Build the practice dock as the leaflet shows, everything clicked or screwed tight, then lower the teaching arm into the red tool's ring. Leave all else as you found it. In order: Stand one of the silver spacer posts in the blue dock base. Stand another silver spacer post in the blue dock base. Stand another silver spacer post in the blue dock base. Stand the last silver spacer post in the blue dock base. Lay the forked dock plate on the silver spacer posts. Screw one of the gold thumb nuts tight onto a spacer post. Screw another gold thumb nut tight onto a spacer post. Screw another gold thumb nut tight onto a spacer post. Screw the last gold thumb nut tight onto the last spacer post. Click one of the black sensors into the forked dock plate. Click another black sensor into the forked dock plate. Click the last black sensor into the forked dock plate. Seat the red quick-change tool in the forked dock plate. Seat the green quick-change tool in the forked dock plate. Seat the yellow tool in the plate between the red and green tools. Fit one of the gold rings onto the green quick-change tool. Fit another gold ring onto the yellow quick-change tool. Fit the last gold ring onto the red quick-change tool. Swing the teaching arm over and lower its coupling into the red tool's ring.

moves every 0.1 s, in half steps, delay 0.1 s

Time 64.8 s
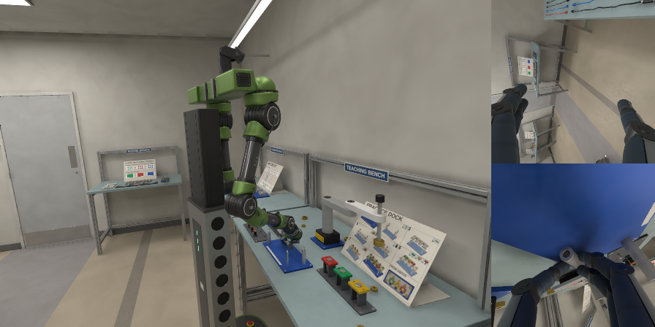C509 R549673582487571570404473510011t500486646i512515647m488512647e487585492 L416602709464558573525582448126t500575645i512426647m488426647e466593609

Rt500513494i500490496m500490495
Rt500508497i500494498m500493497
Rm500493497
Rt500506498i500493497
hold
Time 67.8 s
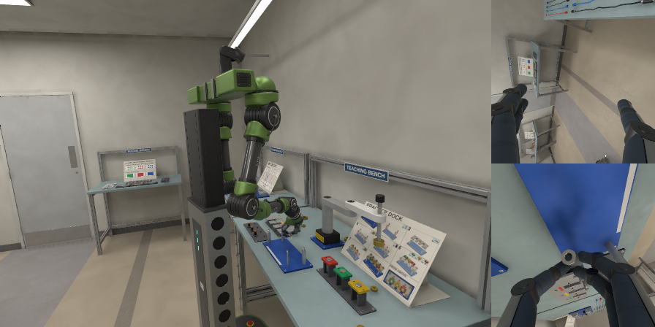C509 R549659579479590539402484485005t500488645i512515646m488507645e490586491 L416602709464558573525582448126t500575645i512426647m488426647e466593609

R495488496469462480500
R493490497470464477500
R492492498471464476500
R492494498473464475500
R490496500475462474500
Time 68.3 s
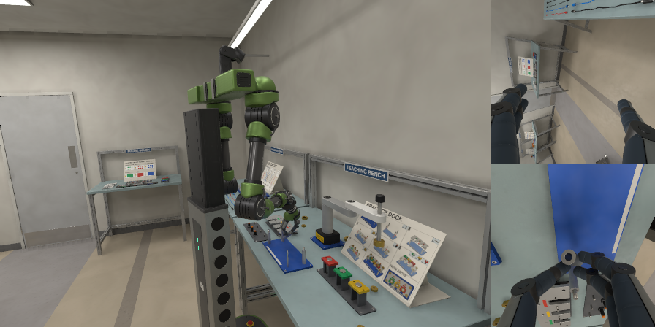C509 R548657578487598514407493463005t500488645i512515646m488507645e498587490 L416602709464558573525582448126t500575645i512426647m488426647e466593609

R489498498476462473500t500507497i500490496m500501501
R487500499478462471500
R487500499481462469500
R486500500483462468500
R484502499483462468500
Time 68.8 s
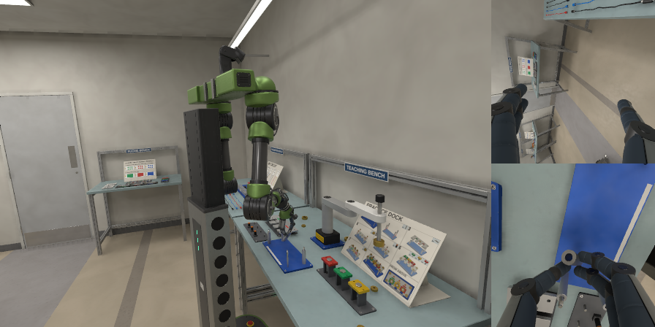C509 R547657578505600497420503440006t500489644i512515646m488508646e505587487 L416602709464558573525582448126t500575645i512426647m488426647e466593609

R484502499485462467500
R483504500487462467500
R484506501489462466500
R484506501491462465500
R484508501493462466500
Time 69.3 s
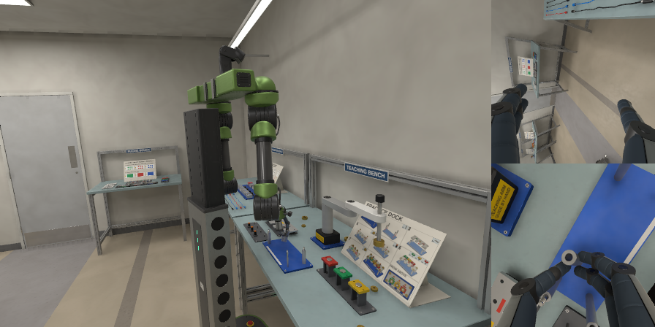C509 R544658578530595492440512421006t500489644i512515646m488508646e514587485 L416602709464558573525582448126t500575645i512426647m488426647e466593609

R483508500495462465500
R481508501498460465500
R481508501498460465500
R481510501501460466500
R483510500502460464500
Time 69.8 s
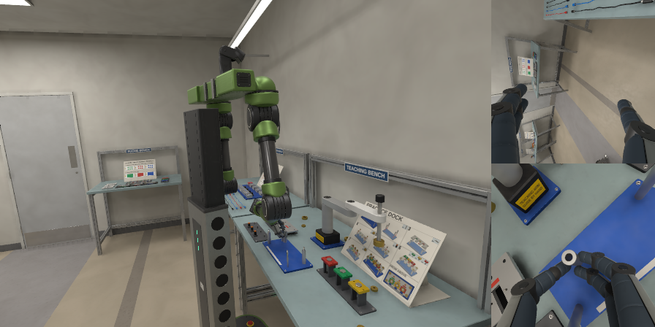C509 R541659579554584500467521408006t500489644i512515646m488508646e523585483 L416602709464558573525582448126t500575645i512426647m488426647e466593609

R484514501503462466500
R486522500505468472500
R488528501504476481500
R493524500502486489500
hold
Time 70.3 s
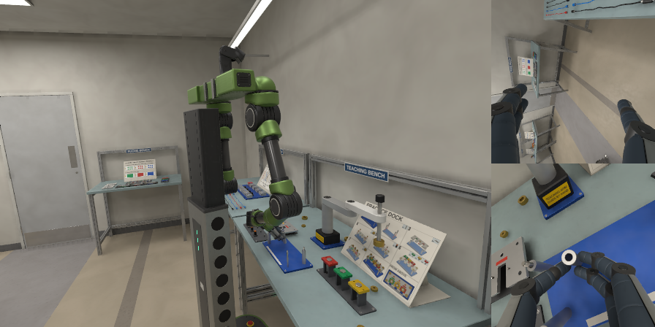C509 R539663579568572516494527404006t500489644i512515646m488508646e531585485 L416602709464558573525582448126t500575645i512426647m488426647e466593609

hold
hold
hold
R499506498
R499514498500498500500
R499518498
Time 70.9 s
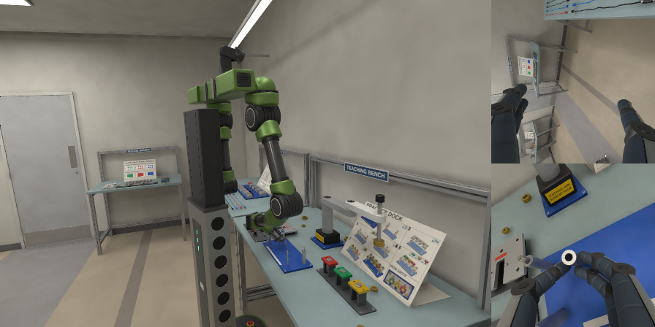C509 R538665579568571517496527404006t500489644i512515646m488508646e531585486 L416602709464558573525582448126t500575645i512426647m488426647e466593609

R499516498
R499510498
hold
Ri500489496m500495497
Rt500508497i500488496m500494497
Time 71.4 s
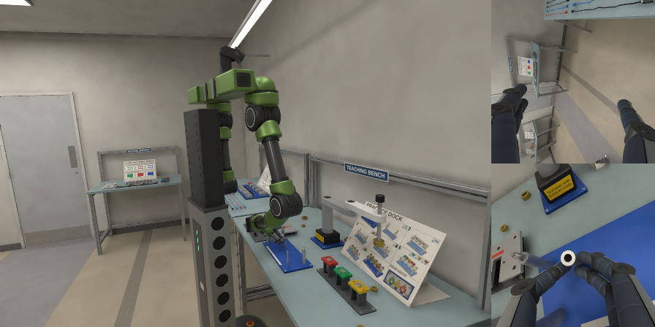C509 R538666579568571518497527404005t500488644i512515646m488507646e530586487 L416602709464558573525582448126t500575645i512426647m488426647e466593609

Rt500510496i500487495m500494497
hold
Rt500505498i500493498m500500499
Rt500499500i500499500m500502501
R502502499t500498500i500501500m500504501
R502500499t500497500i500503500m500505501
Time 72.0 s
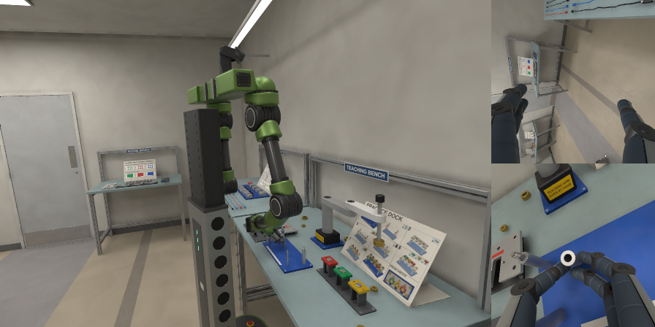C509 R538666579568571517497527404005t500487645i512515646m488503643e530586487 L416602709464558573525582448126t500575645i512426647m488426647e467593609

R502496499t500497500i500504500m500506501
R501494497t500492500i500509500m500513501
R501484497t500488501i500511500m500518502
R499470498t500489501i500507500m500516502
R500454500
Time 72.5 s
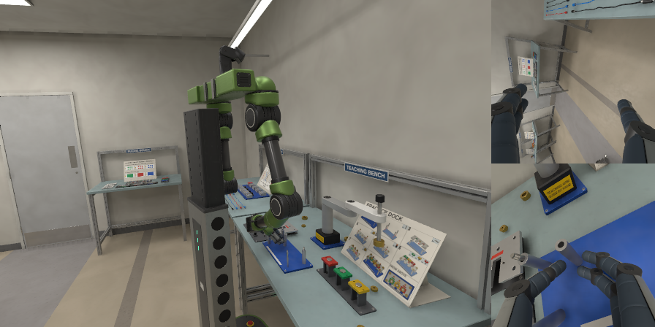C509 R538665579568571517497527404028t500477645i512525646m488519645e531585485 L416602709464558573525582448126t500575645i512426647m488426647e466593609

R500446500i500501500m500506501
R500452500
hold
R499486498
R499496498501500497500
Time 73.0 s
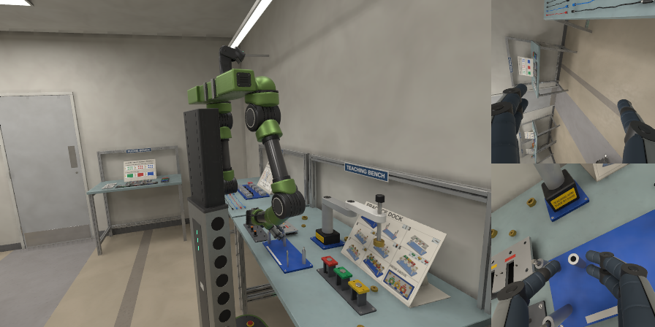C509 R538657579568571517496527404037t500472646i512527646m488527647e532584482 L416602709464558573525582448126t500575645i512426647m488426647e466593609

R499498498
hold
hold
hold
hold
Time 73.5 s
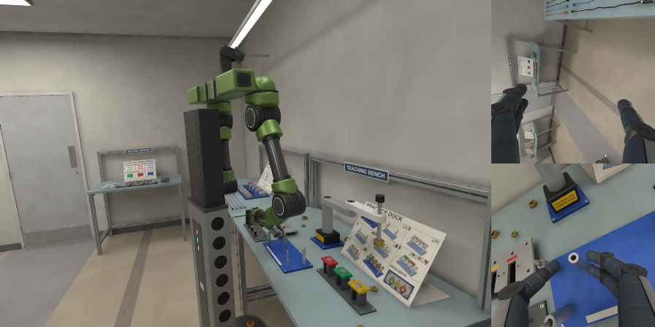C509 R538656579569570518497527404037t500472646i512527646m488527647e533584483 L416602709464558573525582448126t500575645i512426647m488426647e466593609

hold
hold
R498484497498522508500t500503500i500497500m500497500
R497468495497544517500t500504499i500498500
R495458493497564524500t500502500i500498500
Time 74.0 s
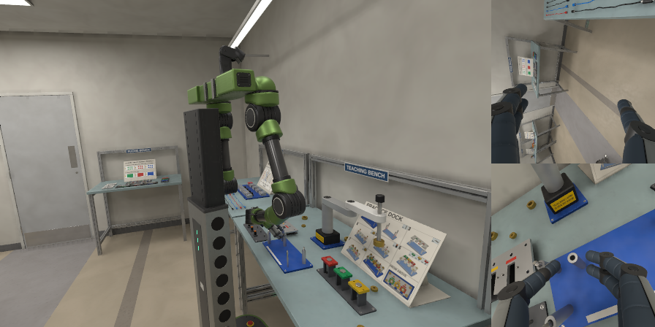C509 R538655579568573511488527404033t500474645i512525646m488525647e532584484 L416601709464558573525582448126t500575645i512426647m488426647e466593609

R497458492496570527500t500504499i500497499m500497499
R500464493500570529500t500499500i500499500m500499500
R504468492503570529500t500499500m500501500
R508472494508570529500m500501501
R510476493509570528500
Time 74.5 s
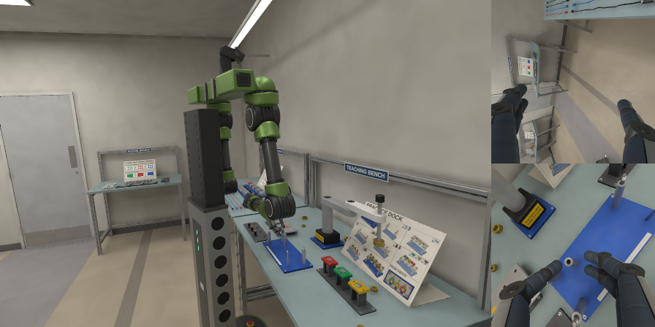C509 R538648577550585483440520422032t500475645i512524646m488524646e523588491 L416602710464558573525582448126t500575645i512426647m488426647e466593609

R511480495512570528500
R512484497514570527500
R514488500517570525500
R516490501520570522500
R514492503522570521500
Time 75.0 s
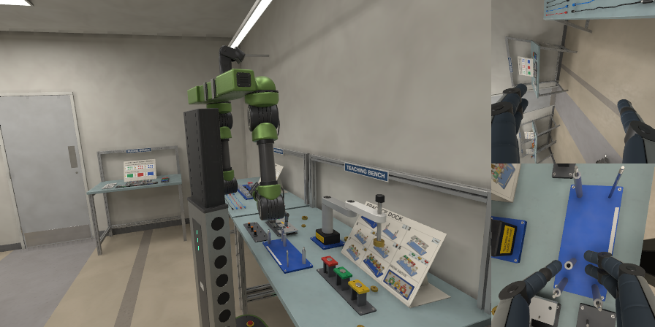C509 R540645576525593475410512457032t500475645i512524646m488524647e517590496 L416602709464558573525582448126t500575645i512426647m488426647e466593609

R514494503525570519500
R514496503526568516500
R513496505526568514500
R512494507527570511500
R511496509527570508500
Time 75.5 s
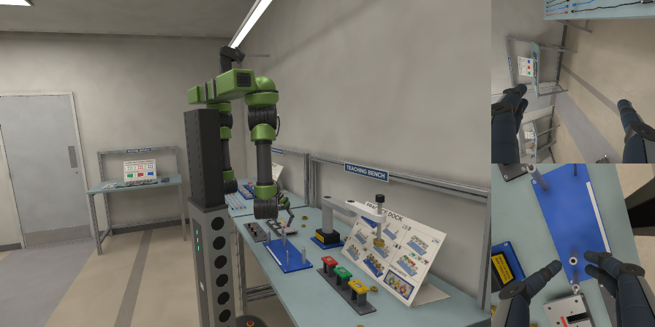C509 R542644577501599487401502510032t500475645i512524646m488524647e511591501 L416602709464558573525582448126t500575645i512426647m488426647e466593609

R508502509525564505500
R506510508521556503500
R503528505513538501500
R501540502507520500500
R500536500
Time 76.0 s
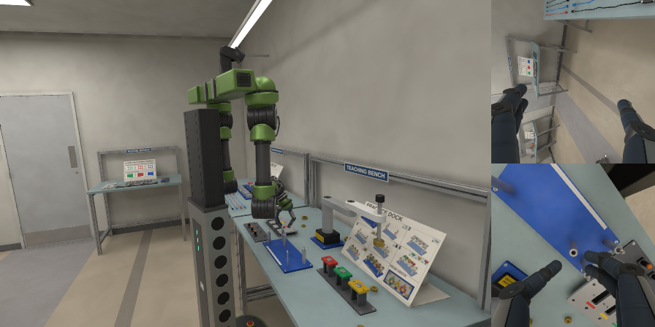C509 R544648579497600501410496544032t500475645i512524646m488524647e510592502 L416602709464558573525582448126t500575645i512426647m488426647e466593609

hold
hold
hold
hold
R499520498
R500542500
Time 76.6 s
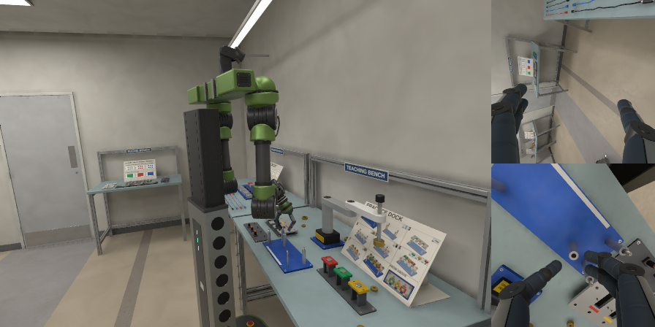C509 R544650579497600502410496544032t500475645i512524646m488524647e510592502 L416602710464558573525582448126t500575645i512426647m488426647e466593609

R500562500
R500564500
R500548500
hold
hold
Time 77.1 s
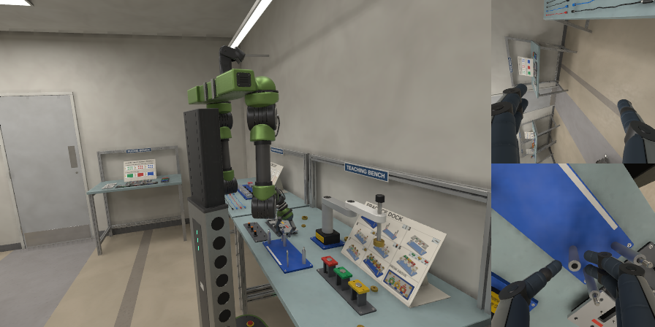C509 R544660580497600501410496544032t500475645i512524646m488524647e510592503 L416602710464558573525582448126t500575645i512426647m488426647e466593609

hold
hold
R499500496t500503500i500497500m500495499
Rt500504500i500496500m500494499
Ri500496500
Rt500504500i500496500m500495500
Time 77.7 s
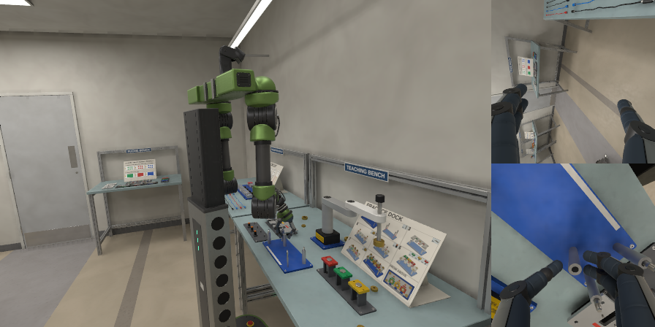C509 R544661579497600502410496544026t500478645i512521646m488520646e510592503 L416602710464558573525582448126t500575645i512426647m488426647e466593609

Rt500504500i500496500m500496500
Rt500504500i500496500m500496500
Rt500504500i500496500m500496500
Rt500504500i500496500m500496500
Rt500504500i500496500m500496500
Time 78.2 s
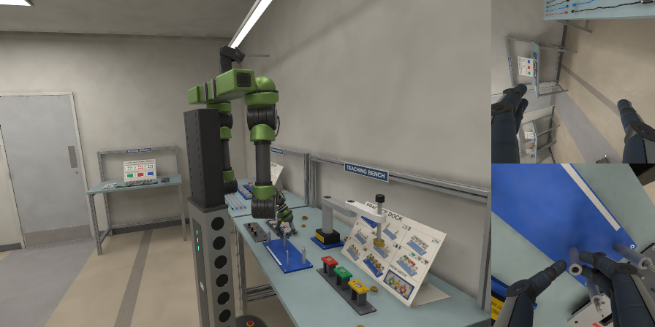C509 R544661579497600502410496544014t500483645i512516646m488514646e510592503 L416602710464558573525582448126t500575645i512426647m488426647e466593609

Rt500504500i500496500m500496500
Rt500504500i500496500m500498500
R502496499t500499500i500496500m500501500
R501484497t500501500i500499500m500498500
R501470497t500506498i500497499m500494498
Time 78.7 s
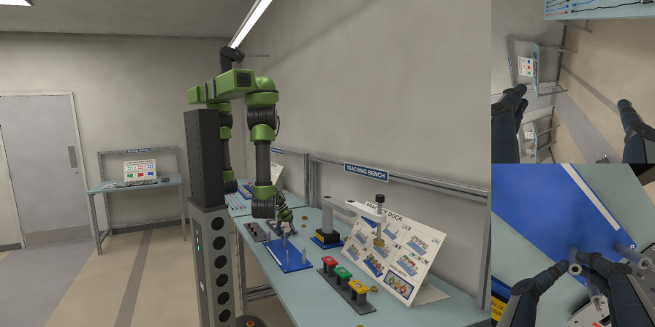C509 R544661579497600502410496544010t500485646i512512647m488513647e510592503 L416602710464558573525582448126t500575645i512426647m488426647e466593609

R499460498t500511495i500494497m500491496
R499458498m500492497
R500468500t500510496i500493497m500492497
Rt500509497i500492497
Rm500491497
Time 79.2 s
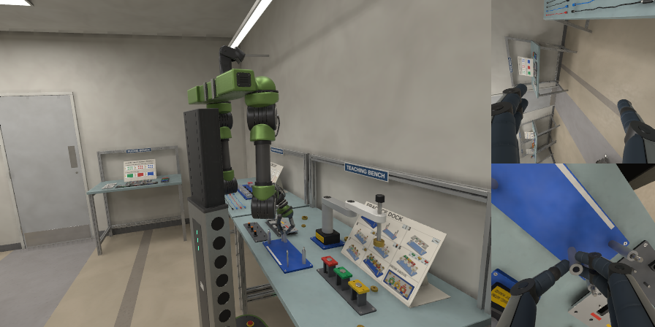C509 R544654579497600502410496544006t500488644i512511646m488512647e510592502 L416602709464558573525582448126t500575645i512426647m488426647e466593609

hold
R499498498
hold
R504484481500502500500
R511458449500506500500
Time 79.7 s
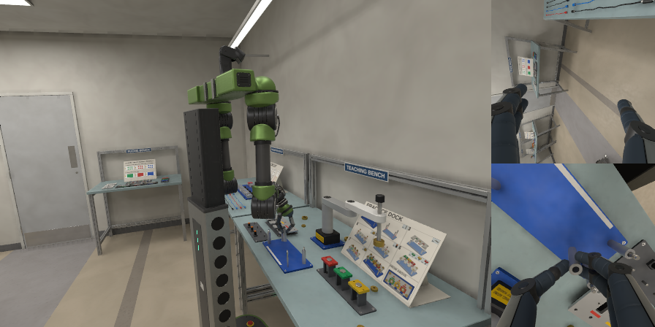C509 R544654579497600502410496544006t500488645i512511646m488511647e510592502 L416602710464558573525582448126t500575645i512426647m488426647e466593609

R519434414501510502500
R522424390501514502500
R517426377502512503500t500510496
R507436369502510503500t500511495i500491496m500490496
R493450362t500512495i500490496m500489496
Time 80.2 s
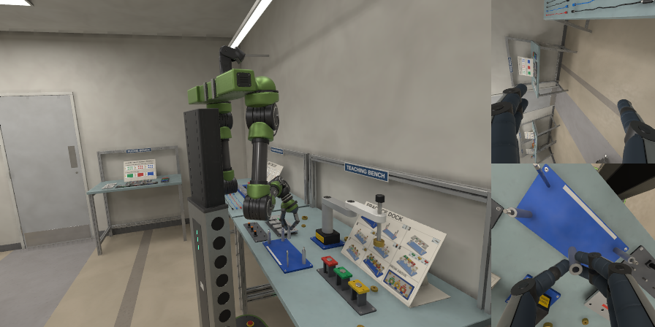C509 R547640559495600503414494550006t500488645i512511646m488511647e500586487 L416602709464558573525582448126t500575645i512426647m488426647e467593609

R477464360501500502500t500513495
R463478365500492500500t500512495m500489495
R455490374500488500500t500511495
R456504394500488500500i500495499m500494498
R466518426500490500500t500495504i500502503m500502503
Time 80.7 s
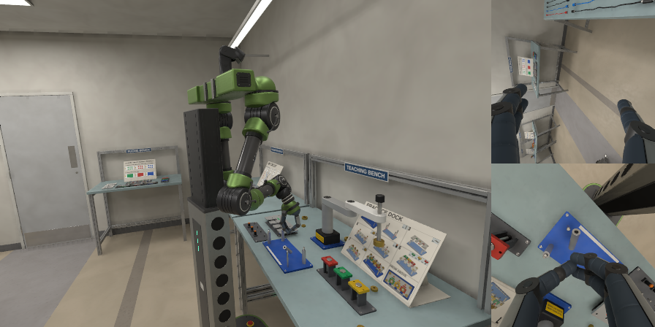C509 R541636533494600504412493547000t500497641i512504644m488504644e476570471 L416601709464558573525582448126t500575645i512426647m488426647e467593609

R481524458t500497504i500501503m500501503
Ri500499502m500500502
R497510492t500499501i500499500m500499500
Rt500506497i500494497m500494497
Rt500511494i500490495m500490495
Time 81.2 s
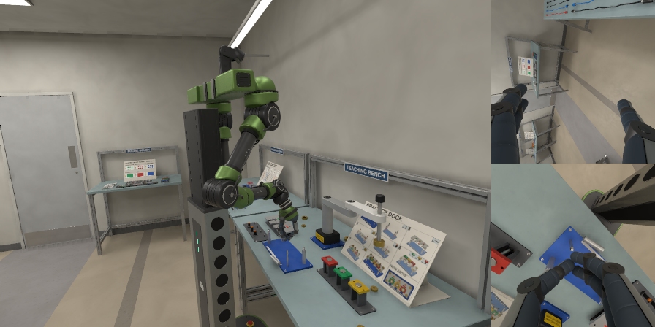C509 R538639527494600504411493544000t500494645i512504646m488504646e469565470 L416602709464558573525582448126t500575645i512426647m488426647e466593609

Rt500513493i500490495m500489495
Rt500506497i500495498m500495498
Rt500500501i500500501m500500501
hold
R496496505497494502500t500499500i500501500
R488484518488476511500t500494500i500506500m500506500
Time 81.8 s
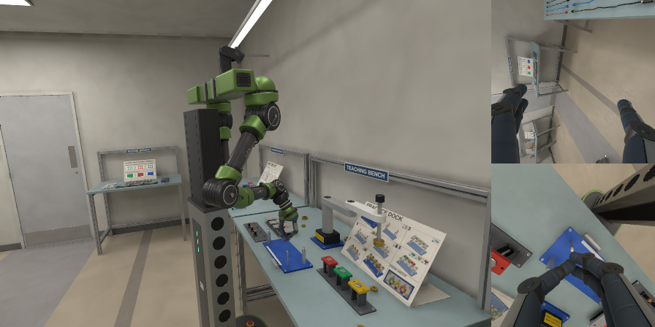C509 R538639527494600504411493545000t500495645i512504646m488503647e470565470 L416602709464558573525582448126t500575645i512426647m488426647e466593609

R479480529476458519500t500486501i500515500m500515500
R470488538469446521500t500483501i500518500m500519500
R466508538464442522500
R463528538460440520500i500508500
R462542536459440518500
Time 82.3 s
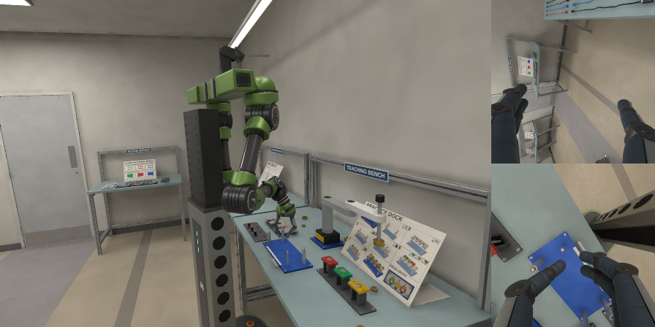C509 R533638533484597483402488518026t500478645i512521646m488521646e495574466 L416601709464558573525582448126t500575645i512426647m488426647e466593609

R460554534459440514500
R461564532458440509500
R463574528458440507500
R468580524459440504500
R471584522458440499500
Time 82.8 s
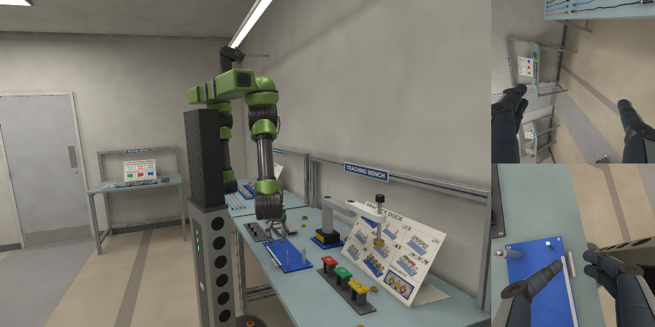C509 R526649538491586450404480482029t500476645i512523646m488523646e517584480 L416602709464558573525582448126t500575645i512426647m488426647e466593609

R478584517462444497500
R483578514468452495500
R491566508476464497500
R495542503486478497500
hold
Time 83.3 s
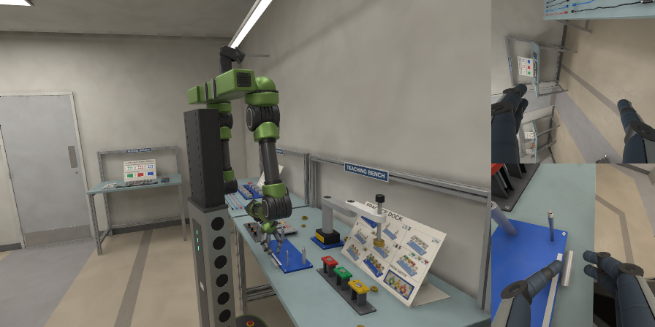C509 R523665541514571431414474456029t500476645i512523646m488523646e522590495 L416602710464558573525582448126t500575645i512426647m488426647e466593609

R500506500500496500500
hold
hold
R498510497504500488500
R498520494506498477500
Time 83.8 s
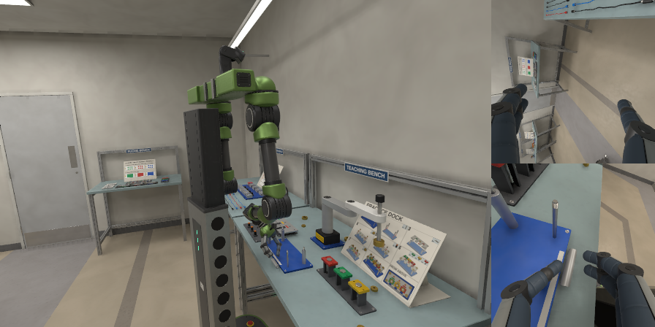C509 R523666541516571431416473453029t500476645i512523646m488523646e522590495 L416602709464558573525582448126t500575645i512426647m488426647e466593609

R497530495508498470500
R498532494510498469500
R498532497510498472500
R499530498507498475500
R499522498503500483500
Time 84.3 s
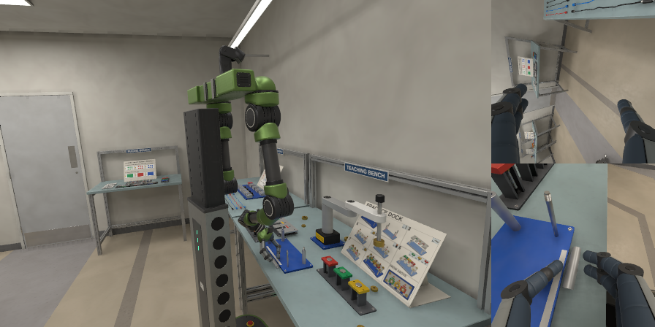C509 R523672541531570435413493451029t500476645i512523646m488523646e525591501 L416602709464558573525582448126t500575645i512426647m488426647e466593609

R499512498502500492500
hold
hold
hold
Rt500504500i500496500m500495500
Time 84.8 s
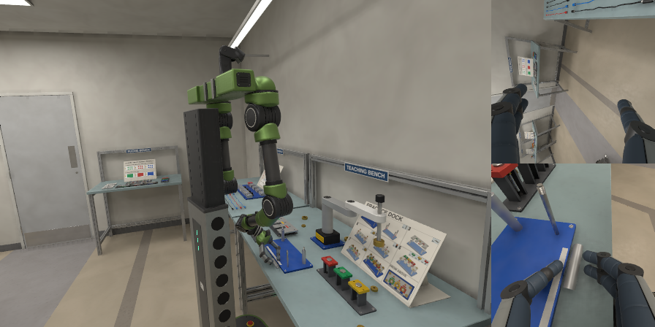C509 R523674540535568436413499451029t500477645i512523646m488523646e524591503 L416602709464558573525582448126t500575645i512426647m488426647e467593609

hold
Rt500504500i500496500
Rt500505500i500496500m500495500
Rt500505500i500496500m500495500
Rt500505500i500496500
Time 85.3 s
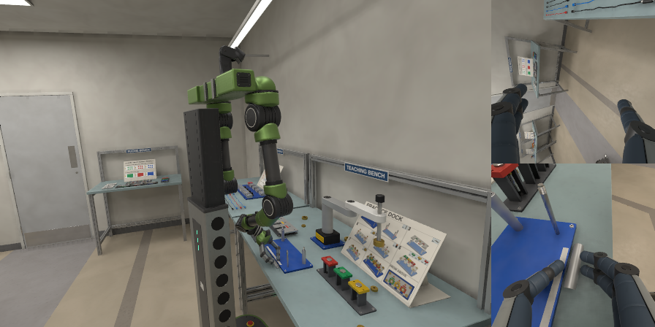C509 R523674541535568436413499451020t500479646i512517646m488516646e524591503 L416602710464558573525582448126t500575645i512426647m488426647e467593609

Rt500506500i500496500m500495500
Ri500496500m500495500
Rt500506499i500496500m500495500
Rt500506499i500496500m500495500
Rt500506499i500496500m500495500
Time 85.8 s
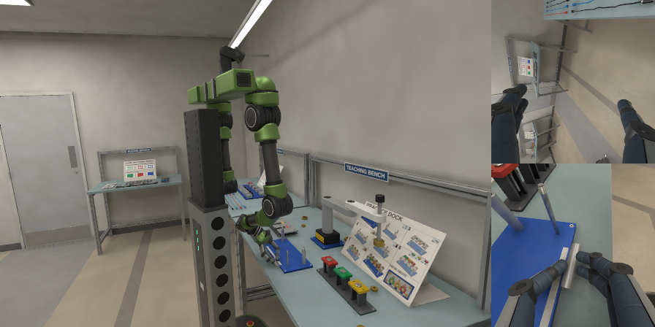C509 R523674541535568436413499451009t500485646i512511646m488510647e524591503 L416602710464558573525582448126t500575645i512426647m488426647e467593609

Rt500501500i500496500m500499500
Ri500496500
Ri500496500m500500499
Rt500502499i500501500m500497499
Rt500505498i500499499m500495498
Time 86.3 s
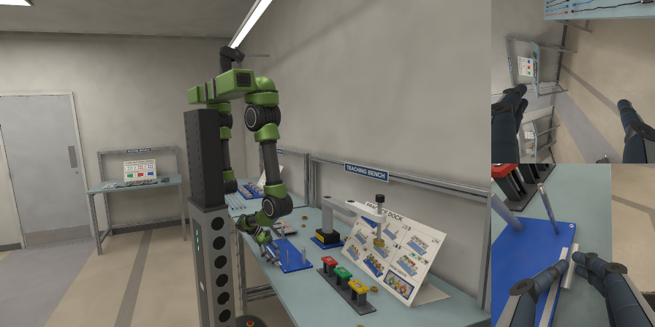C509 R523674541535568436413499451006t500485646i512507646m488510647e524591503 L416602710464558573525582448126t500575645i512426647m488426647e466593609

Rt500508497i500497498m500493497
Rt500510497i500495498m500492497
Rt500508497
hold
Rm500491497
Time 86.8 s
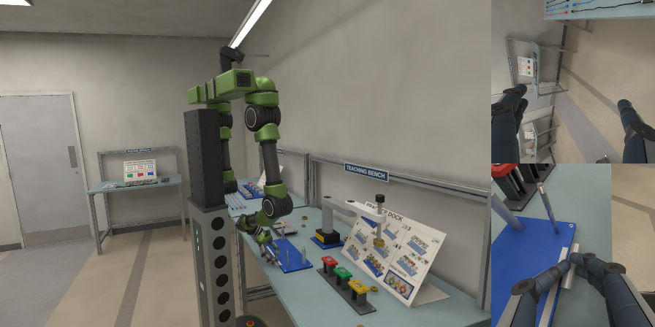C509 R523674541535569436413498451001t500488644i512503644m488509647e524591503 L416602709464558573525582448126t500575645i512426647m488426647e466593609

Rt500505498m500490496
R501502497
hold
hold
hold
R498502497
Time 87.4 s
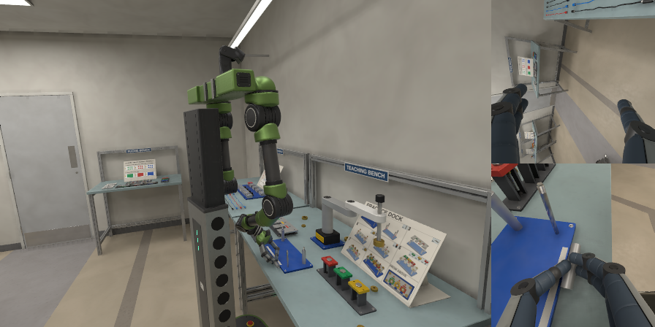C509 R522674541535569436413498451000t500489644i512503644m488510647e524591503 L416602709464558573525582448126t500575645i512426647m488426647e466593609

R495502496
R489500495500500500500
R485500493t500506498m500492497
R480500492
R480502492
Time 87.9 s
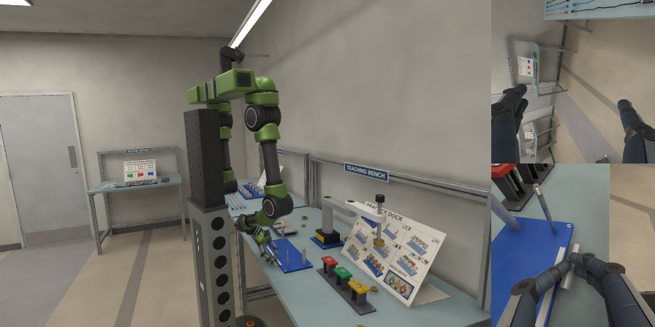C509 R521673540535569436413499451000t500489644i512503644m488508646e525591503 L416602710464558573525582448126t500575645i512426647m488426647e466593609

R481504494
R484504494
R488504496
hold
hold
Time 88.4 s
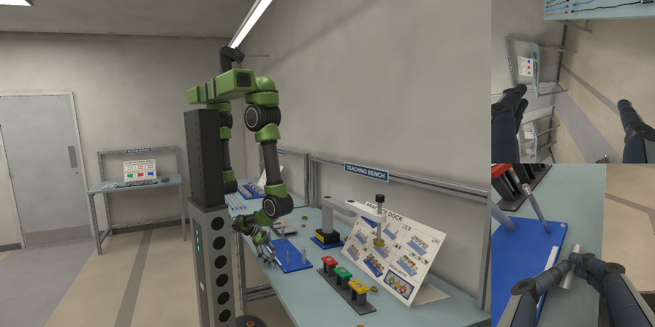C509 R518673539535568436413499451000t500489644i512503644m488508646e525592505 L416602710464558573525582448126t500575645i512426647m488426647e467593609

hold
R499502498
R499500498500500500500t500502499i500504501m500498498
Rt500494501i500512502m500507500
Rt500490501i500517502m500512500
R500502500499500506500t500489502i500515502m500513501
R503502501498502511500t500491501i500509501
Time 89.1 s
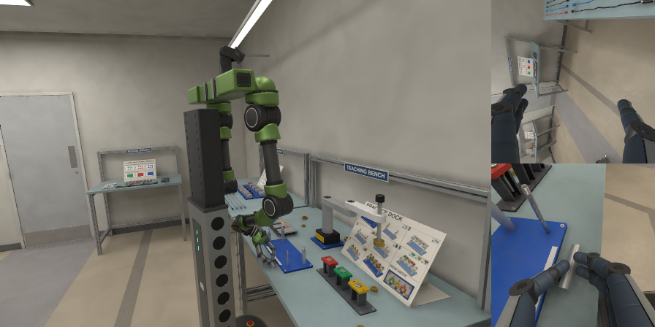C509 R518673539536568436413499451015t500482645i512515646m488515646e525592505 L416602709464558573525582448126t500575645i512426647m488426647e466593609

R503504501497504517500t500496500m500504500
R504506499494504523500t500499500
R504508499495504528500t500501500
R507506500493504529500
R504506499495504528500
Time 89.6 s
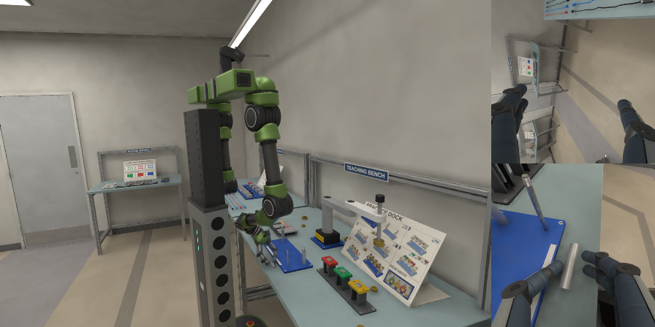C509 R518675540524570433413486453026t500477645i512521647m488521646e524591501 L416602709464558573525582448126t500575645i512426647m488426647e466593609

R503504501496504522500
R502504499499502516500
R502504499498500508500
hold
Rt500497501
